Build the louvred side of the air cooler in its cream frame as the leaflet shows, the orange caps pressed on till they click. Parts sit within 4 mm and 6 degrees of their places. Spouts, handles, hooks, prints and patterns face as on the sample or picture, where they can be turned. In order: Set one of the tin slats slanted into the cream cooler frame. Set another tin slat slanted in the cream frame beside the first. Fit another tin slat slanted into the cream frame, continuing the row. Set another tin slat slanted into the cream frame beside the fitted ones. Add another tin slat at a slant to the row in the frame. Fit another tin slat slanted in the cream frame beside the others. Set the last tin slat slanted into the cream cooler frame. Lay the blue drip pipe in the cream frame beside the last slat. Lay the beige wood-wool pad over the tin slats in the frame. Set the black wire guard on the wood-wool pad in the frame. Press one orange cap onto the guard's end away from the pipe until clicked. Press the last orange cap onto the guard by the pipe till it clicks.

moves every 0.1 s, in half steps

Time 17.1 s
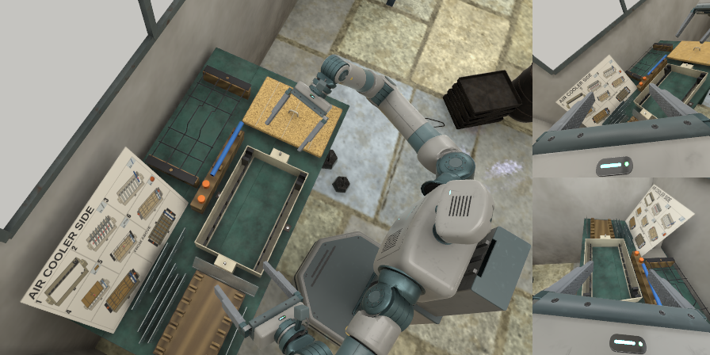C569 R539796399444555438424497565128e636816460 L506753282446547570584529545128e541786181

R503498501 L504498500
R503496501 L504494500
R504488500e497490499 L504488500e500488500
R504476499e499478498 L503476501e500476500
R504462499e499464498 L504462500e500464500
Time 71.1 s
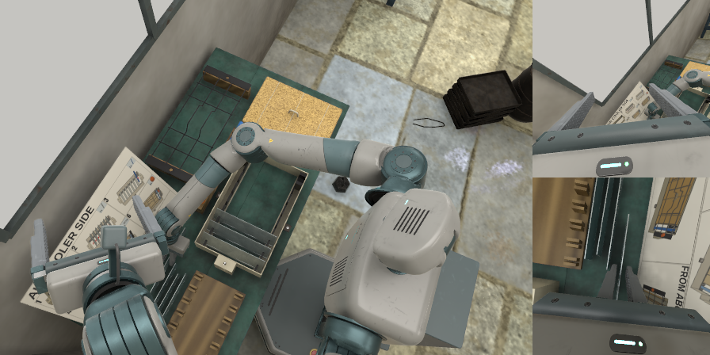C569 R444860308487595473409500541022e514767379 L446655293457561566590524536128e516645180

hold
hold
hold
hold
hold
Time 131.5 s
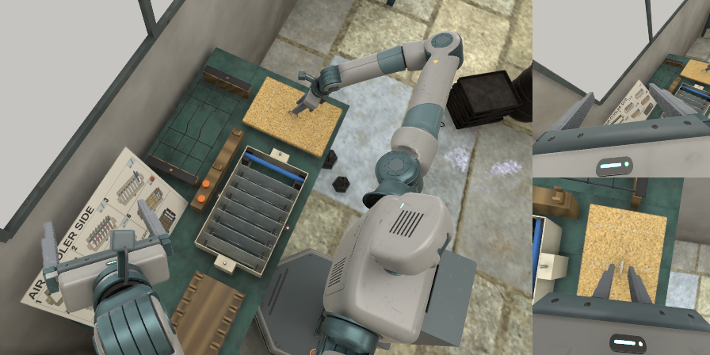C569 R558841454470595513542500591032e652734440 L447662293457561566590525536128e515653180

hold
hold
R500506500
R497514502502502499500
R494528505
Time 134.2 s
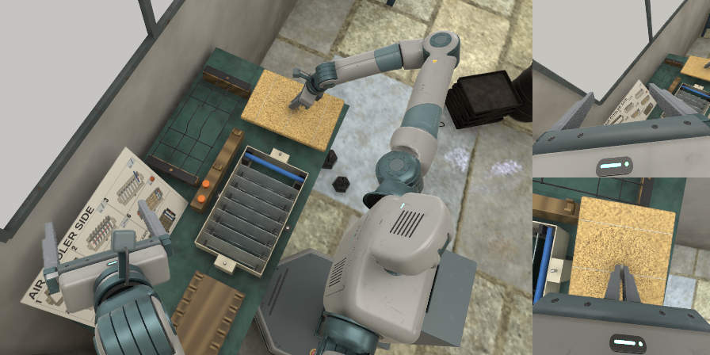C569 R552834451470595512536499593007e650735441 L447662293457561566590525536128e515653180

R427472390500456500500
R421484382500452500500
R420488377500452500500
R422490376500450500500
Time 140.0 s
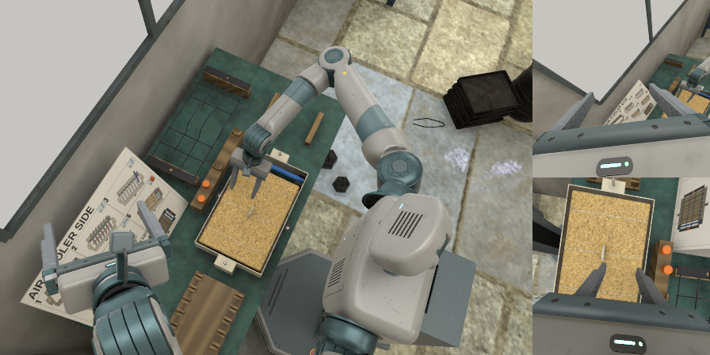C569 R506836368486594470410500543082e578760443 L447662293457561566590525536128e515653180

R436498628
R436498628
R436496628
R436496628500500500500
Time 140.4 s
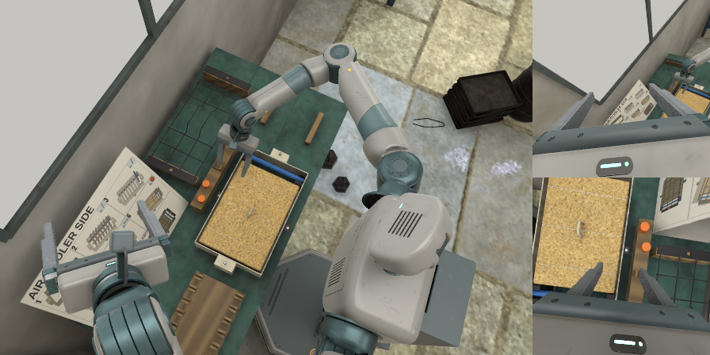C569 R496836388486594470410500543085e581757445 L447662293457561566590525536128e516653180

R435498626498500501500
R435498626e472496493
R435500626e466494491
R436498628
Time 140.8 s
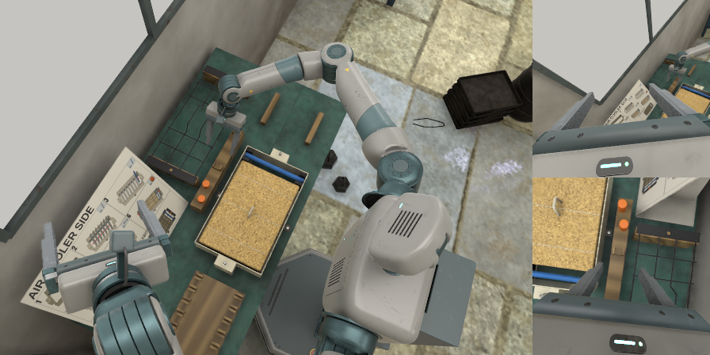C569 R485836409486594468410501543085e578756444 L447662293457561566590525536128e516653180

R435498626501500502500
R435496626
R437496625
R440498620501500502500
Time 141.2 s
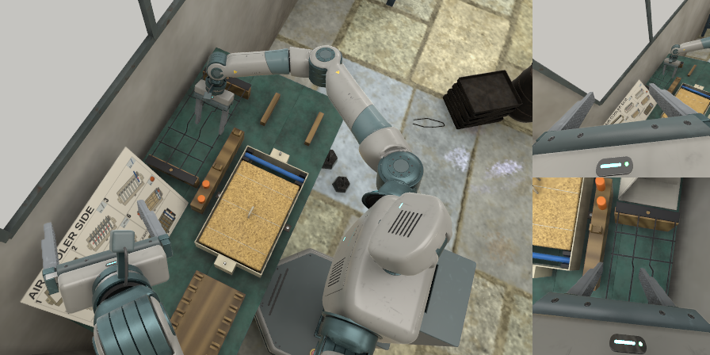C569 R474836430486594468409501542085e569756441 L447662293457561566590525536128e516653180

R446498608
R457498585
R470498560
R484498532
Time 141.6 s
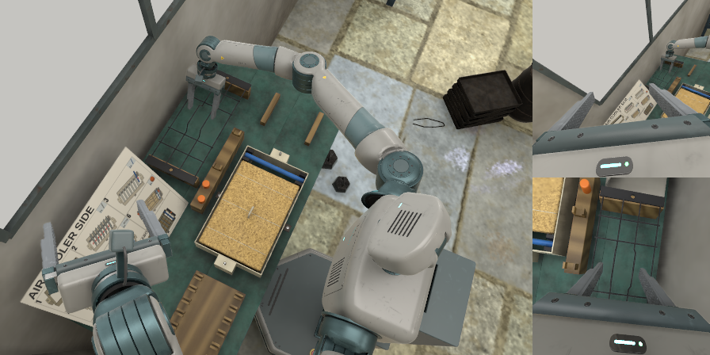C569 R467836443485593467409501542085e556757435 L446662293457561566590525536128e516653180

hold
hold
hold
hold
hold
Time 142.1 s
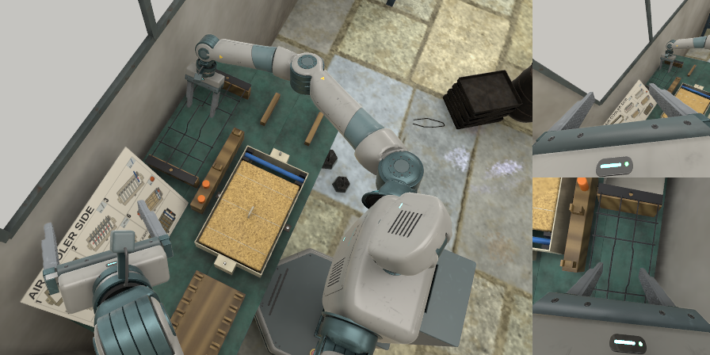C569 R467836444485594468409500542085e555757434 L447662293457561566590525536128e516653180

R500506497
R500514493
R499528488
R496538485500502500500
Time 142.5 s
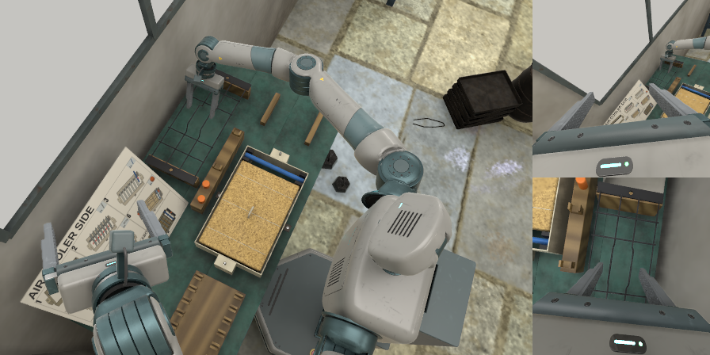C569 R466838444485594468409500542085e554758433 L447662293457561566590525536128e516653180

R495544484
R495544484
R495536484
R498528487
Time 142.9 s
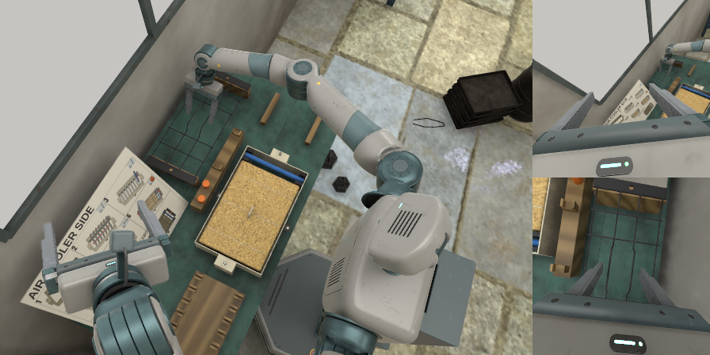C569 R465845442485594468410500543085e552762431 L447662293457561566590525536128e516653180

hold
R502508496
hold
R502498499501500502460
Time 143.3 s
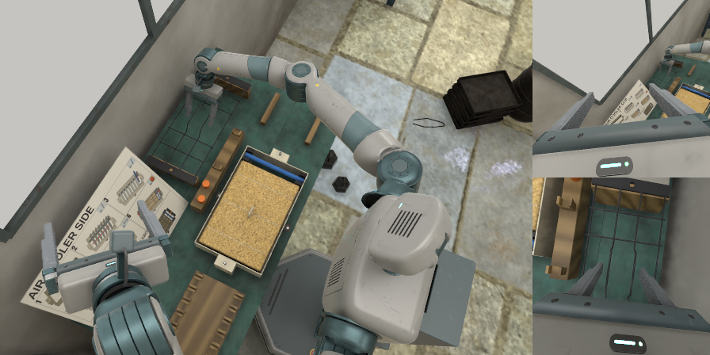C569 R465847441485594468410500543085e552763430 L447662293457561566590525536128e516653180

R500498497500500500460
R502498496500500500460
R503498498500500500490
R503498498500500500490
R503498498500500500490
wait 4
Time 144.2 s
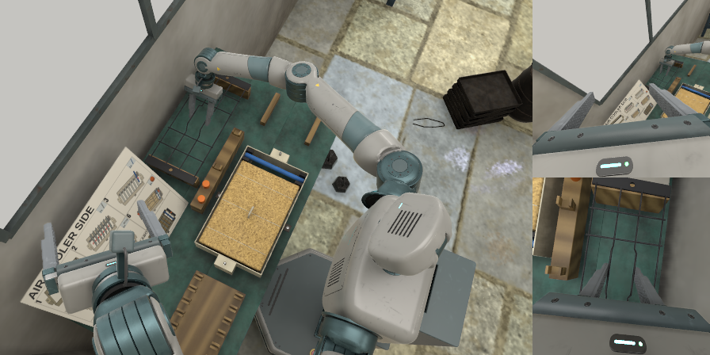C569 R465847441485594468410500543059e552763430 L447662293457561566590525536128e516653180

hold
hold
hold
R502496496
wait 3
R503484498
R503466498
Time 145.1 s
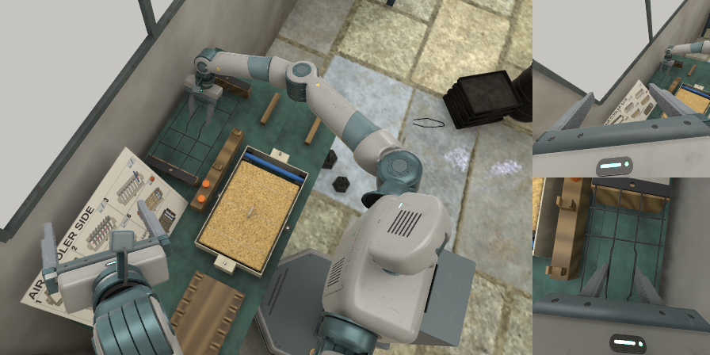C569 R465847440485594468410500543059e552763431 L446662293457561566590525536128e516653180

R505436496
R508412491
R528396477
R548394457
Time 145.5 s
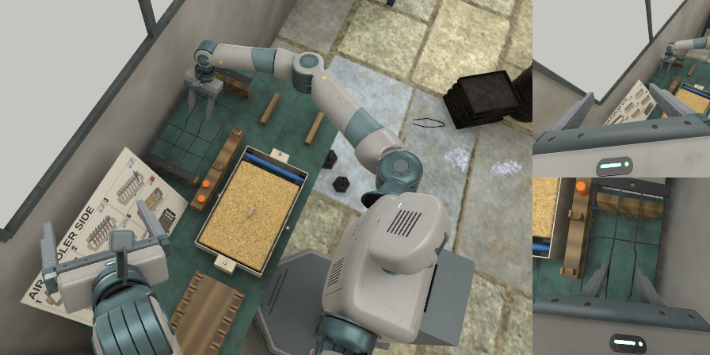C569 R466834439485594469410500543059e556757435 L446662293457561566590525536128e516653180

R572400439
R587408422
R596414415e601456544
R598416411
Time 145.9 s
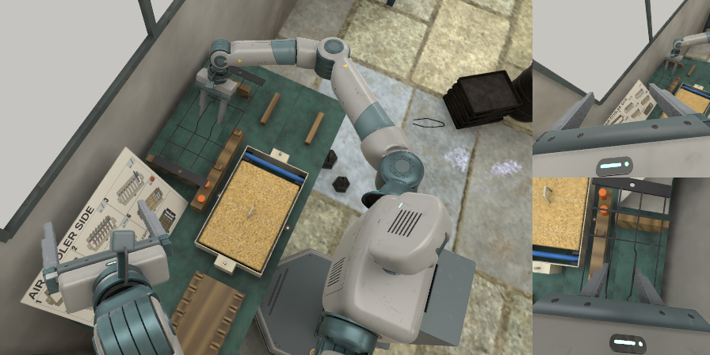C569 R479820428484594470410499544059e573750443 L447662293457561566590525536128e516653180

R600420407
R597426402
R595444393
R591462384
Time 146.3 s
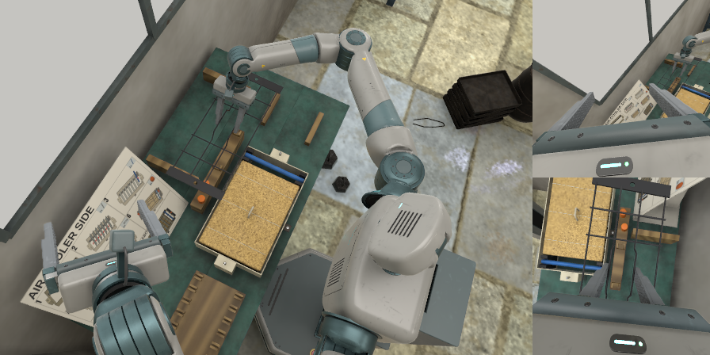C569 R494810412484594470410499544059e587744448 L447662293457561566590525536128e516653180

R582492376
R573516370
R560540367e502516499
R549556368e485522496
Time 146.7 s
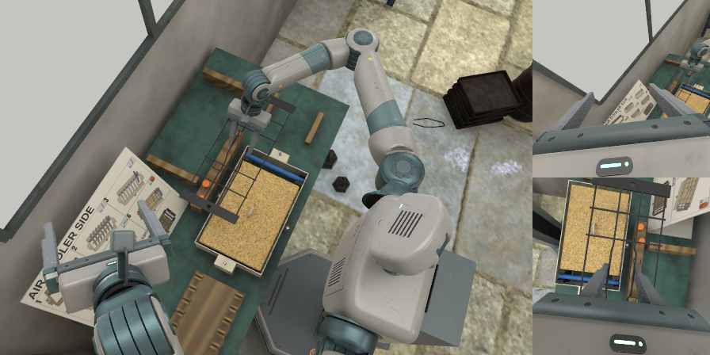C569 R505813393484594469410499544059e593745449 L447662293457561566590525536128e516653180

R544566369
R543570370
R543568370
R542568373 L503498498
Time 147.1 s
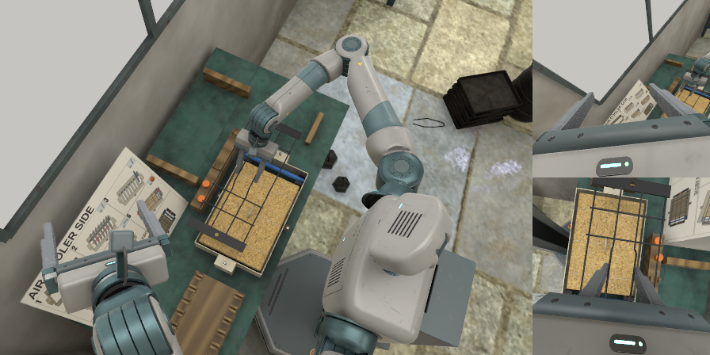C569 R511824372485594469410500544059e588751447 L446662293457561566590525536128e515653180

R540568380
R535566391
R526556421
R517546452
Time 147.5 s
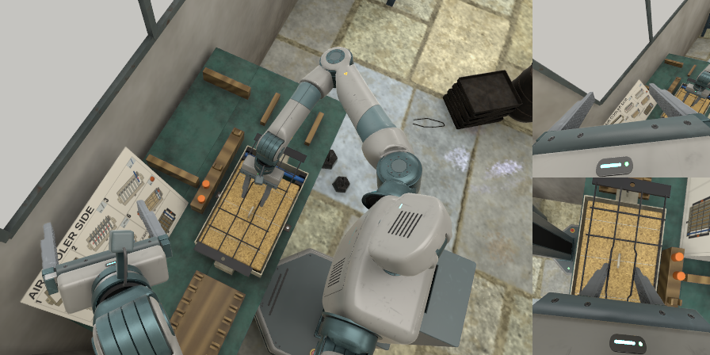C569 R516835356485594469410500543059e580761443 L446662293457561566590525536128e515653180

R509528478
hold
hold
hold
hold
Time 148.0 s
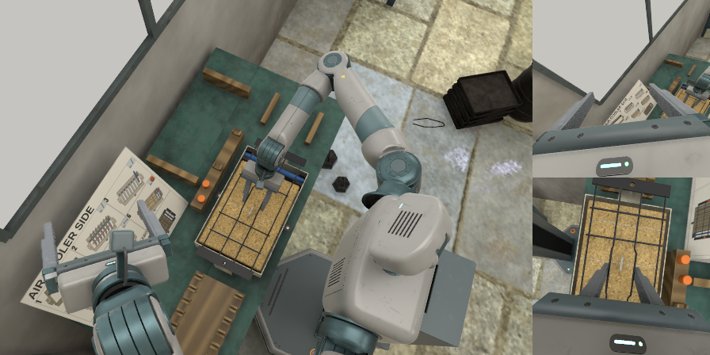C569 R517838355485594468410500543059e579764442 L447662293457561566590525536128e515653180

R504502502
R504508502
R505518504
R504526502e500508497
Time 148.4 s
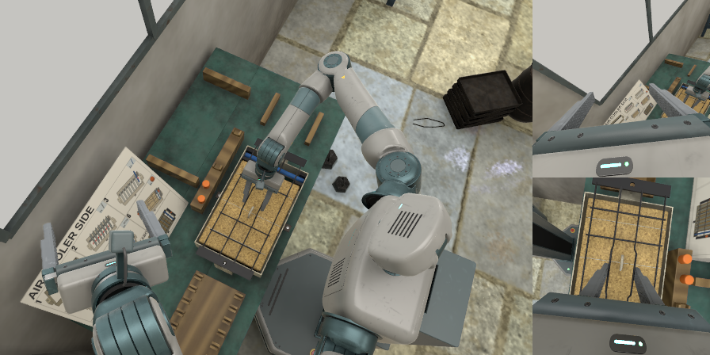C569 R517840355485594468410500543059e579764442 L446662293457561566590525536128e515653180

R503528500
R502524499
R502514499
hold
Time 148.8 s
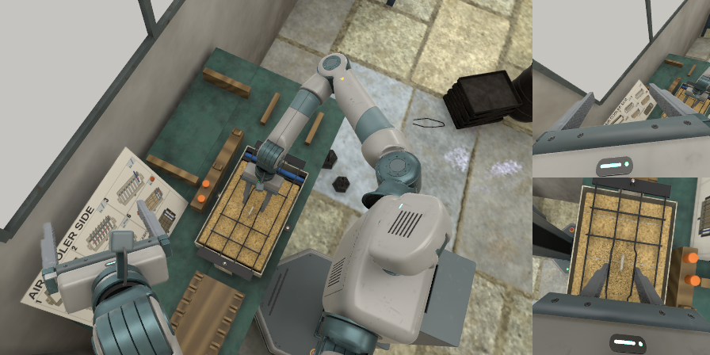C569 R517844355485594468410500543059e579766442 L446662293457561566590525536128e515653180

hold
hold
hold
R502498499500500500514
hold
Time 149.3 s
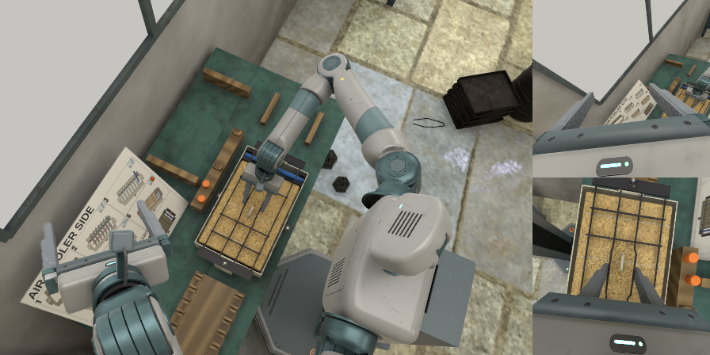C569 R517844355485594468410500543073e579766442 L446662293457561566590525536128e515653180

hold
hold
R503494500
R504484502
R504464505
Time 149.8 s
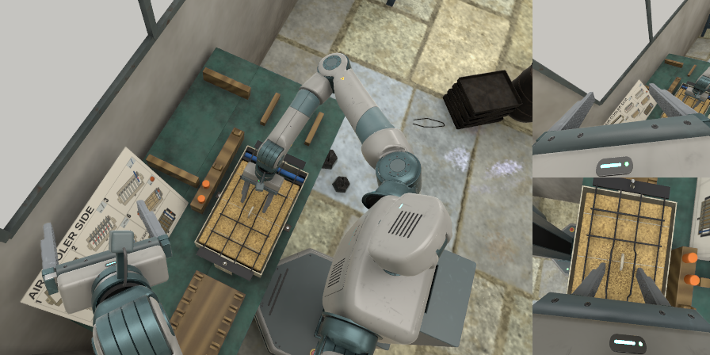C569 R517843355485594468410500543073e579766442 L446662293457561566590525536128e515653180

R504440509500502500500
R491426514500508500500
R464424522500520500500
R436434528500532500470e472462499
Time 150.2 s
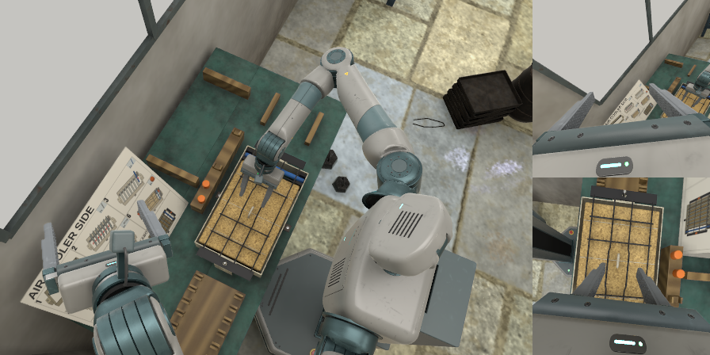C569 R515833358483594469413500548072e580761443 L447662293457561566590525536128e515653180

R414446529500540500500
R402456529500544500500
R396466525501546502500
R396476521503546500500
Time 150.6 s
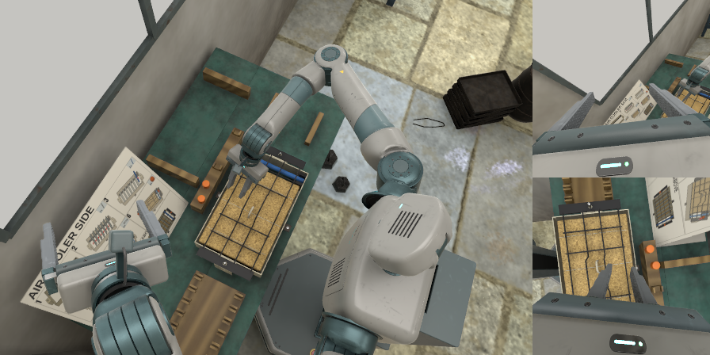C569 R499826363477594474427500568043e574757442 L446662293457561566590525536128e515653180

R394488512501546502500
R396504505501546502500
R404524499500546500500
R419542496501544502500e436530461
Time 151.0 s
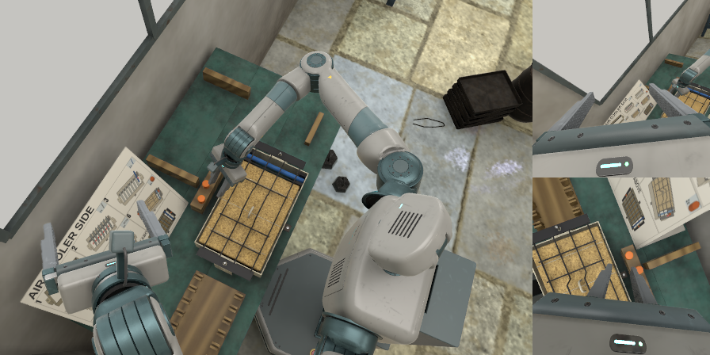C569 R482827364472594481446501584043e563759438 L446662293457561566590525536128e516653180

R440558493501542502500
R460562493501536502500
R478552494501526502500
R488534497501516502500
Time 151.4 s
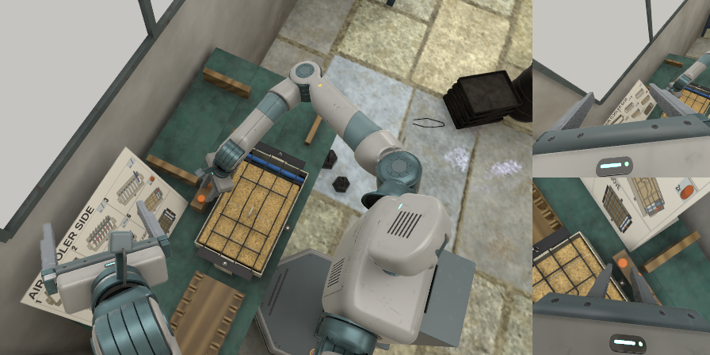C569 R475836363468594487463500593043e556765432 L446662293457561566590524536128e516653180

hold
hold
hold
hold
R500506500
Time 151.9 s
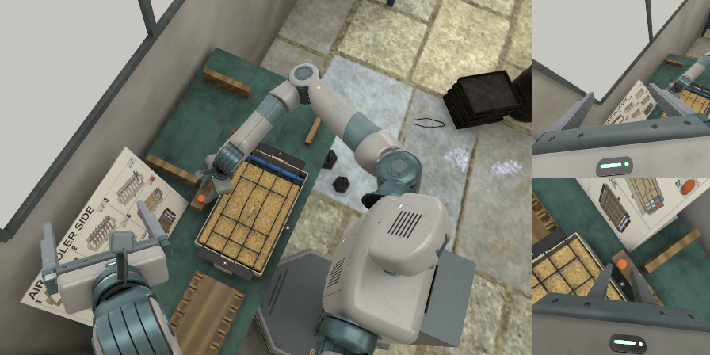C569 R475838363468594488465499594043e555767431 L446662293457561566590525536128e516653180

R497514500
R492528499
R488538497
R486544495
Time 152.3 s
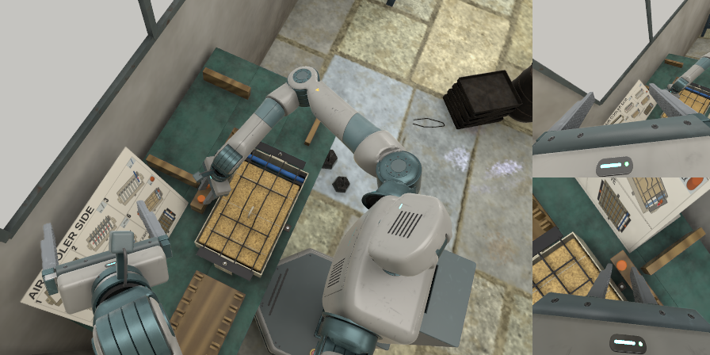C569 R473843362468594488465500594043e555769430 L446662293457561566590525536128e516653180

R486544495
R488538494
R491530494
R495518496
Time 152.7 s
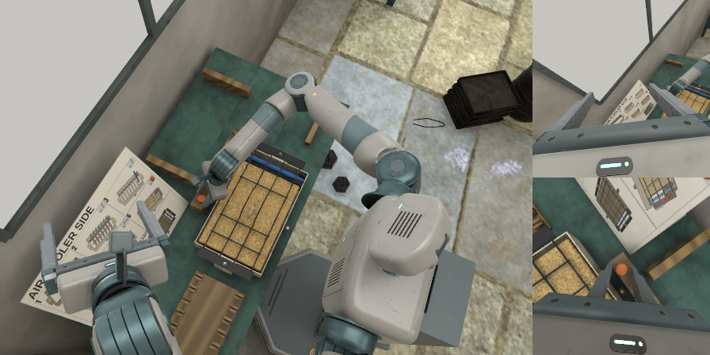C569 R471849362468594488465500594043e553773428 L446662293457561566590524536128e516653180

hold
hold
R503500500500500500460
R503498500499500498460
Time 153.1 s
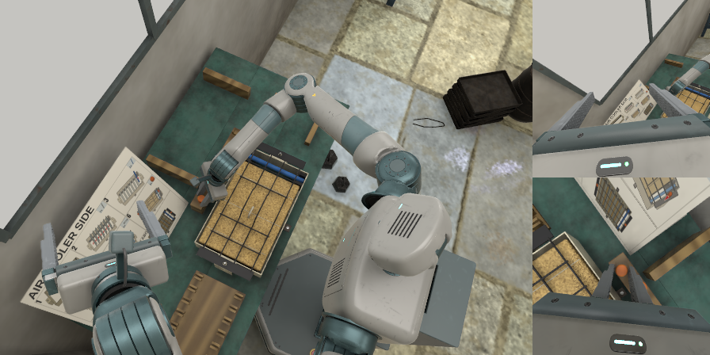C569 R471850362468594488465500594026e553774427 L446662293457561566590525536128e516653180

R503498500499500498467
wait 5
R501498502
hold
hold
hold
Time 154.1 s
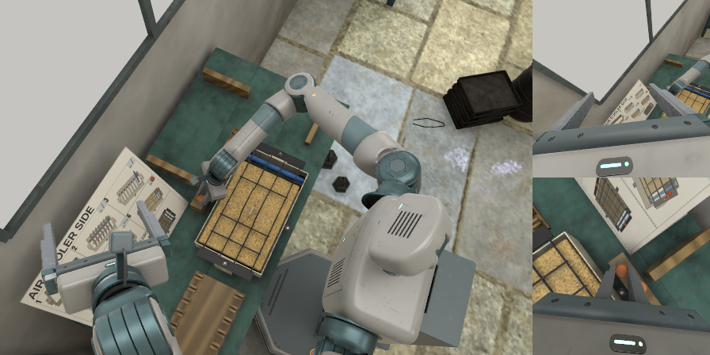C569 R471850362469594488465500594026e553773428 L446662293457561566590524536128e516653180

R503486500
R503470498
R508448484
R516436465500502500500e482474499
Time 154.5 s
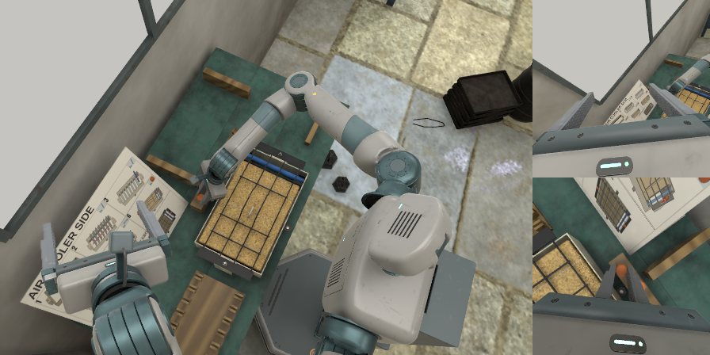C569 R471846361468594488465500594026e553772428 L446662293457561566590525536128e516653180

R530444430500504500500e469486486
R541464399500506500500e456504468
R550482377500506500500e447522452
R553490368500506500500e440532440
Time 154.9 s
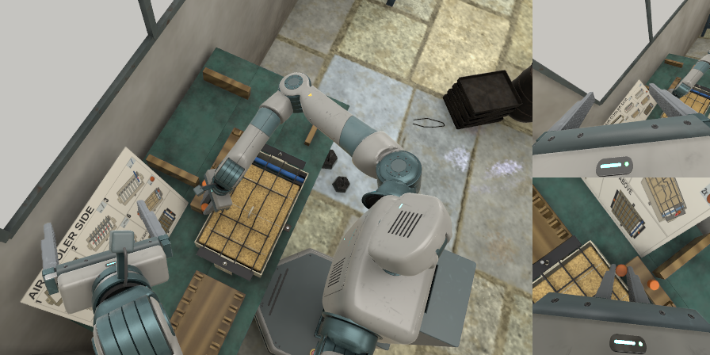C569 R476839348468594489467500595026e547771424 L446662293457561566590525536128e516653180

R556492365500506500500e437538430
R558494364500506500500e433540420
R558494364499506498500e433542410
R556496368499506498500e433542400
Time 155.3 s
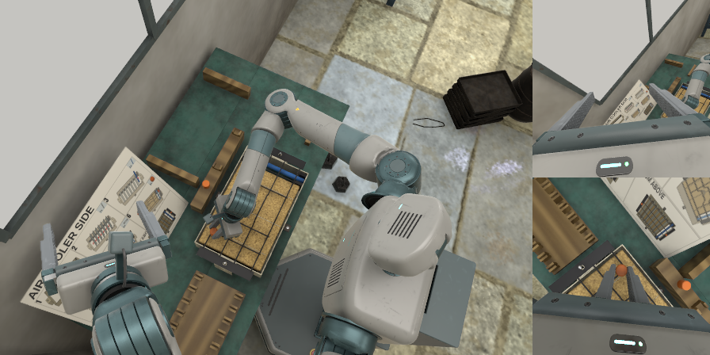C569 R485839327468594490471500596026e537777412 L446662293457561566590524536128e516653180

R552496373499506498500e439542398
R549502386500506500500e447540402
R537512417e466534425
R523522450
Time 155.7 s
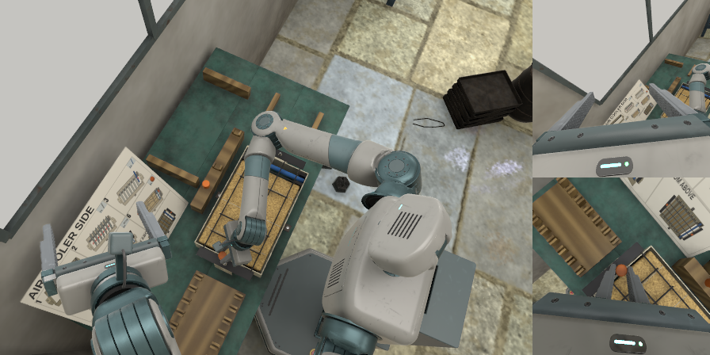C569 R492839308468594491474500597026e528784397 L446662293457561566590524536128e516653180

R512520479
hold
hold
hold
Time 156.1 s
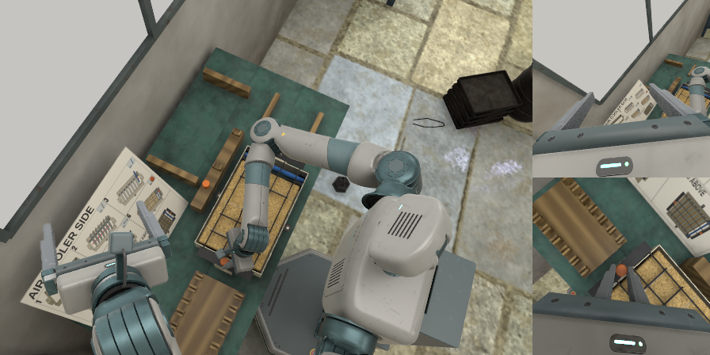C569 R493842305468594491474500597026e527786394 L446662293457561566590524536128e516653180

hold
hold
R504506502500502500500
R506514501
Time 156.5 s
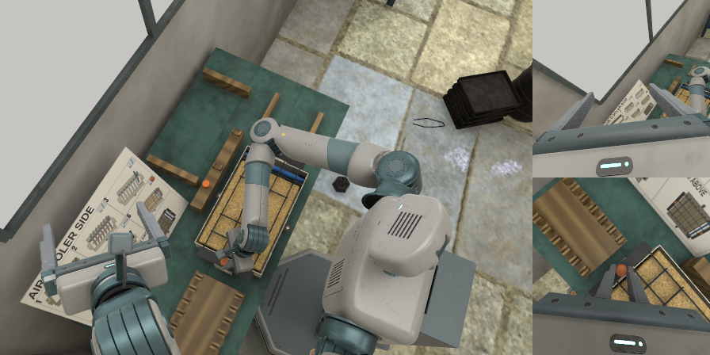C569 R493842305468594491474500597026e527786394 L446662293457561566590524536128e516653180

R506522501
R503522500
R503516500
hold
